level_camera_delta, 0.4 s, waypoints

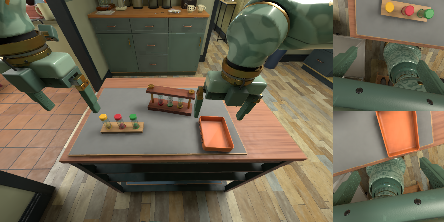R 145 263 223, 0 100 0, 100 0 -8, 110. L -232 213 208, 0 100 0, 100 0 -8, 110. Camera 1234, 0 74 67, 100 0 0

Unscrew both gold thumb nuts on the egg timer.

R498500506500511500500 L504502507500507500500
